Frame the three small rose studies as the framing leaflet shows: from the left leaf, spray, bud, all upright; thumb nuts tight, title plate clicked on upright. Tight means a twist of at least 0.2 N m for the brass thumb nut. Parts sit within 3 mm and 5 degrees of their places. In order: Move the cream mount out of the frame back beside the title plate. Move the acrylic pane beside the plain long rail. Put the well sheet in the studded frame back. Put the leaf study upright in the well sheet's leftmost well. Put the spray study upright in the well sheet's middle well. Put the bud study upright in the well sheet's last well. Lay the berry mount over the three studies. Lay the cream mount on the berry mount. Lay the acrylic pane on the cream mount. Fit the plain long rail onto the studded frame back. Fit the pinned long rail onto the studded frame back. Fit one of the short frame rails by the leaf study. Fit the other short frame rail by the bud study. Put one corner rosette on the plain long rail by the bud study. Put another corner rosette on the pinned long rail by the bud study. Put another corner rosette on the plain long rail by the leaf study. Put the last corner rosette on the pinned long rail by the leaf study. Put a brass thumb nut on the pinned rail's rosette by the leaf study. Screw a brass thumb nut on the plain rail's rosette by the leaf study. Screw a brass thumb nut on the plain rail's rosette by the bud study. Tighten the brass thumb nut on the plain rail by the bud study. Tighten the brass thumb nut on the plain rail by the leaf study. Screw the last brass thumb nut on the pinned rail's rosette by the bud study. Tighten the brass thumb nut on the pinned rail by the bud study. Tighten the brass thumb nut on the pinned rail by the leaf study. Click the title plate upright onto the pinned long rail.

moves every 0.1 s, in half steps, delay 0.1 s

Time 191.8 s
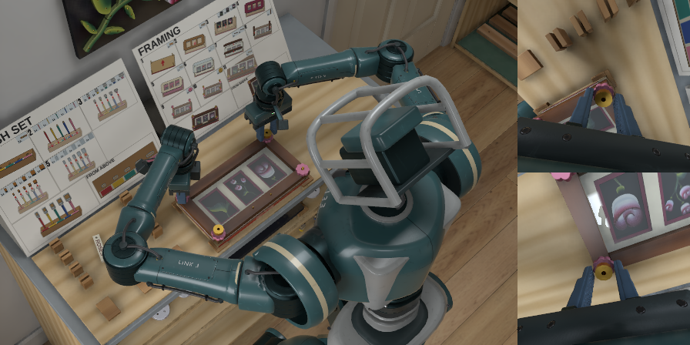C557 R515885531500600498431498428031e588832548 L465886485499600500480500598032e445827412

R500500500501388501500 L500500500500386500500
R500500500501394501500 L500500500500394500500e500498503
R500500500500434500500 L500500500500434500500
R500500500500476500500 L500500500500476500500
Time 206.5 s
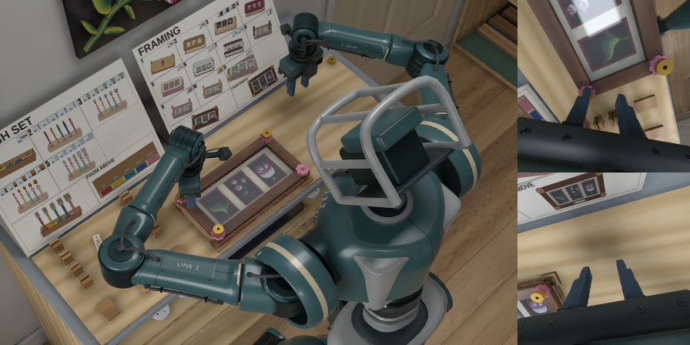C557 R537878566499600499563502577039e610833550 L471878478501600500527500404037e444820407

R535500559500404500500 L511500488500402500500e498500490
R537502558501404501500 L511502488500404500500e498500490
R537500558501406501500 L511502488500404500500e498498490
R535498559500404500500 L511500488500402500500e498496490
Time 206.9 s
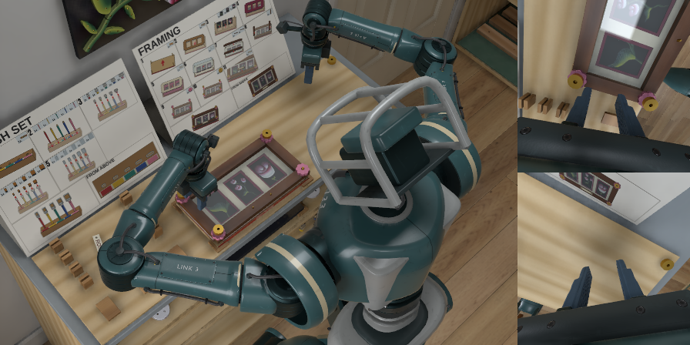C557 R545878579499600499498501600039e614831550 L473878475500600501584500446037e444820405

R535498559500404500500 L509500490500402500500e500498497
R537500558500404500500 L509500490500402500500e498502493
R538502559501404501500 L511502488501402499500e500496492
R537502558501404501500 L512502487500404497500e501496496
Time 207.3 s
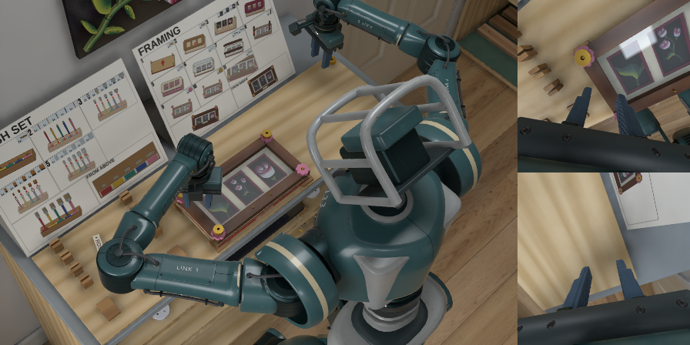C557 R553878591499600498434500575039e615830550 L475878473500600501599500515037e444819404

R534500558500404500500 L511500488499404499500
R532502557500408500500 L511500488500402500500
R529520545500424500500 L511502488500402500500
R523536534501444501500 L509500490500404500500
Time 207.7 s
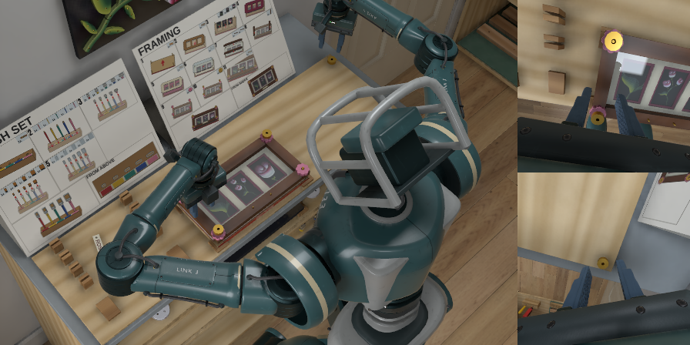C557 R560879603499600498402499520039e612829550 L478879470500600501564500577037e444819402

R511556518501470501500 L511500488500404500500
R503562506501490499500 L511500488500402500500
R500542500501498499500 L511502488499402499500e500496497
L511502488500402497500e501492496
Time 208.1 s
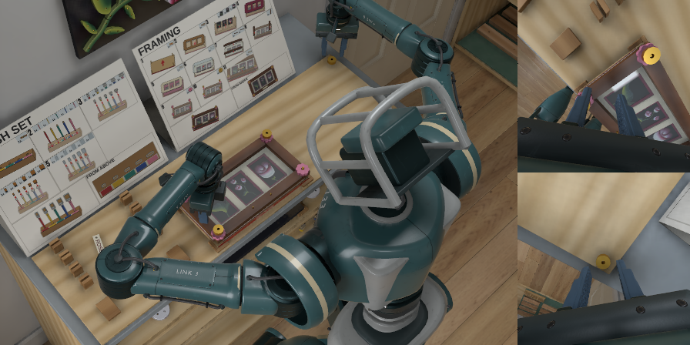C557 R561890605499600499400499506039e611833550 L480879467500600500498500600037e444819402

L511500488501404499500
L513500485500410500500
L524502471500440500500
L535506459500476500500
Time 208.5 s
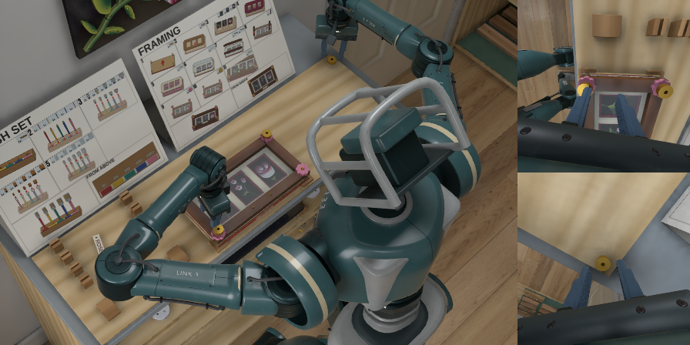C557 R561890605499600499400499506039e611833550 L484879463500600500441500581037e444819399

L527504470
hold
L500502500499500499500
hold
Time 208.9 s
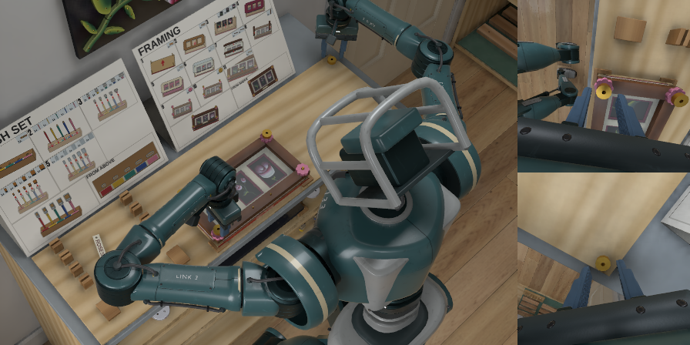C557 R561890605499600499400499506039e611833550 L487879460500600500439500579037e443820398

R500504500 L500504500
R501520501 L500516500
R503534500 L501530501499500499500
R501532499501500499500 L501528501
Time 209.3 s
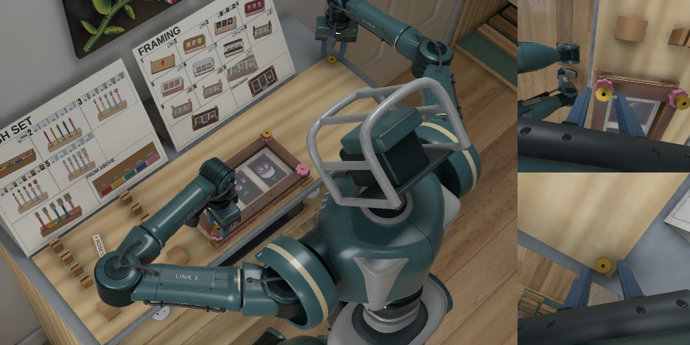C557 R562894605499600499400499506039e611835550 L487883460501600500439501579037e443821398

R500518500 L499516501
R500508500 L500508500
hold
hold
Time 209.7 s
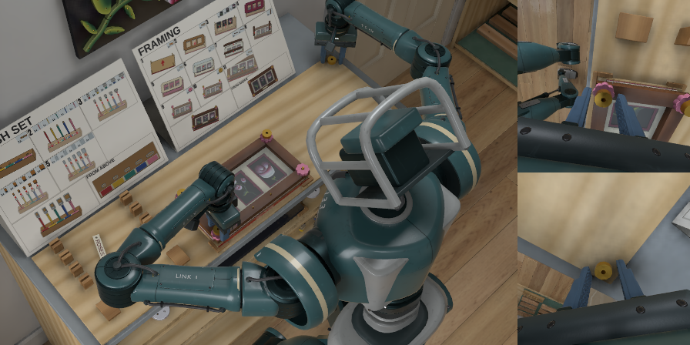C557 R562897605500600500400500506039e611836550 L487885460501600500439501579037e443823399

R500500500500500500473 L500498500500500500475
hold
hold
hold
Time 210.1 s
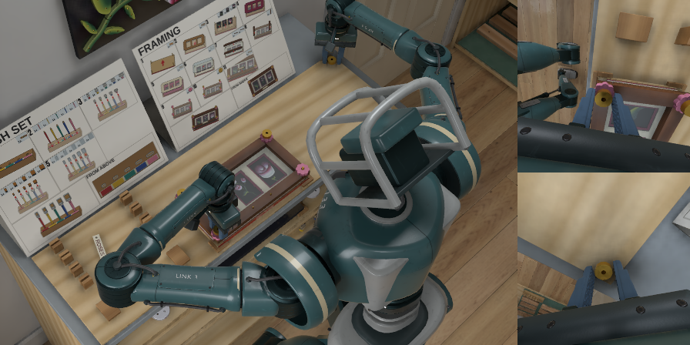C557 R562897605500600500400500506024e611836550 L487885460501600499439501579024e443822399

hold
hold
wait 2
R500462500
R500426497
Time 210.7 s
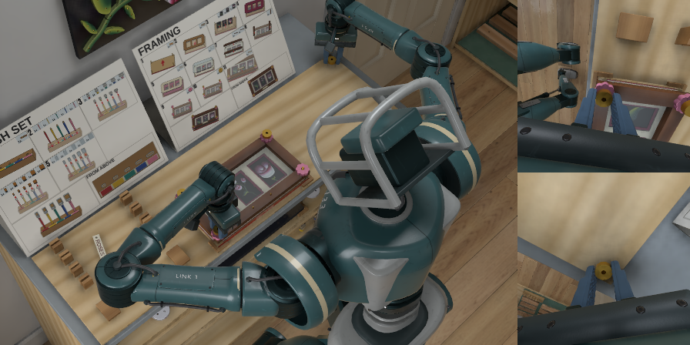C557 R562894605500600500400500506024e611835550 L487885460501600499439501579023e443822399

R496414483501492501500
R491426465500480500500
R484452437499460499500
R477478412497442500500
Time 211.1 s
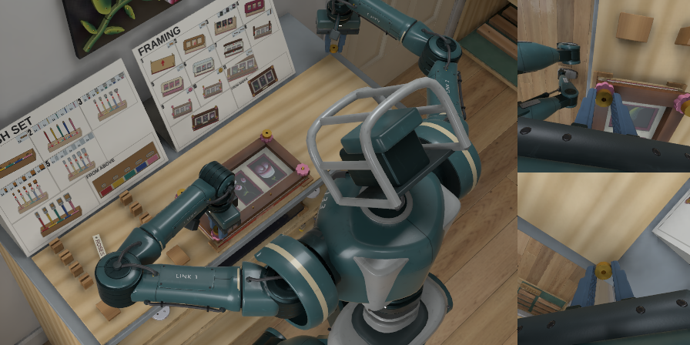C557 R560879598499600500400499490024e617829550 L487885460501600499439501579023e443822399

R477496398497432500500
R477502395497432500500
R475504396500434500500
R474504398500434500500
